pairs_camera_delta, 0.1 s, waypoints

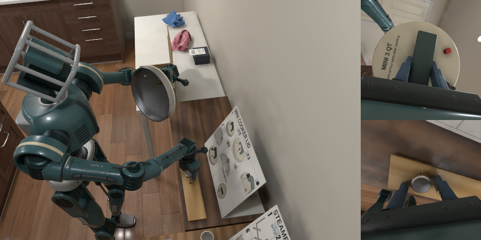R 43 257 1370, 6 69 72, 61 55 -57, 62. L -81 -132 1221, -19 50 -84, -1 -86 -51, 40. Base. Camera 1196, -5 -69 -72

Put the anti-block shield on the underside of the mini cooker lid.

R: position x=+0 y=+0 z=-1 rotation rx=-0.4 ry=+0.5 rz=+0.3 grip=-52 | L: position x=+0 y=-1 z=-2 rotation rx=-0.3 ry=+0.1 rz=-0.1 grip=-40 | base forward=+0 left=+0 turn_left=+0.0
